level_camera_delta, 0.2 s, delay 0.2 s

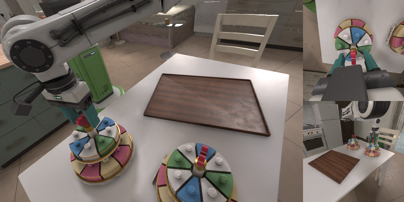R -222 287 264, 0 100 0, 97 0 -26, 58. Base. Camera 484, -7 66 75, 99 10 0

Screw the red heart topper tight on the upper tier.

R500500500500402500500 B500500500
